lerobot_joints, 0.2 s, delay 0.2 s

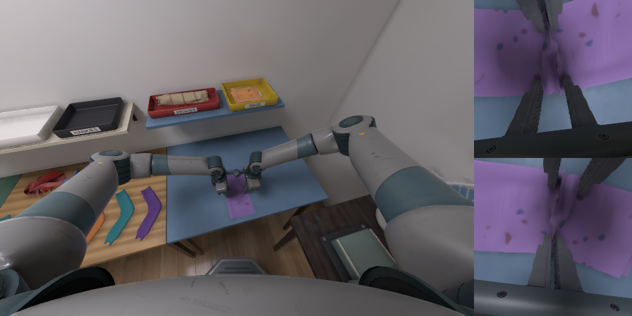R joints 75 18 -123 92 75 -44 -19, 524 -44 18, -3 17 -98, 98 18 0, 6. L joints 59 25 -100 95 59 -62 -5, 515 49 16, 2 -17 -99, -99 -13 0, 32. Torso joints 869. Base. Head 0 52. Camera 132 0 807, 62 0 -79, 0 -100 0
{"right_j1.pos": 75.3, "right_j2.pos": 18.5, "right_j3.pos": -123.1, "right_j4.pos": 91.7, "right_j5.pos": 75.0, "right_j6.pos": -44.3, "right_j7.pos": -19.2, "right_grip.pos": 5, "left_j1.pos": 59.3, "left_j2.pos": 25.4, "left_j3.pos": -99.7, "left_j4.pos": 95.5, "left_j5.pos": 59.4, "left_j6.pos": -61.7, "left_j7.pos": -5.0, "left_grip.pos": 25, "t1.pos": 868.6, "forward.pos": 0.0, "left.pos": 0.0, "turn_left.pos": 0.0, "pan.pos": -0.1, "tilt.pos": 51.7}

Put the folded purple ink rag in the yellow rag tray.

{"right_j1.pos": 75.1, "right_j2.pos": 18.4, "right_j3.pos": -123.2, "right_j4.pos": 91.5, "right_j5.pos": 75.2, "right_j6.pos": -44.3, "right_j7.pos": -19.4, "right_grip.pos": 5, "left_j1.pos": 59.2, "left_j2.pos": 25.6, "left_j3.pos": -99.8, "left_j4.pos": 95.7, "left_j5.pos": 59.3, "left_j6.pos": -61.7, "left_j7.pos": -4.9, "left_grip.pos": 18, "t1.pos": 868.4, "forward.pos": 0.1, "left.pos": 0.0, "turn_left.pos": 0.0, "pan.pos": -0.1, "tilt.pos": 51.6}
